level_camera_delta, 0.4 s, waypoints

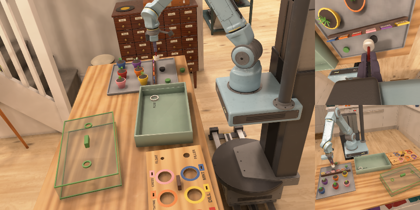R -80 607 1399, 0 100 0, -2 0 100, 6. Base. Camera 760, -6 57 82, 99 11 0

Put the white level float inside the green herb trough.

R489504349500501500498 B500500500
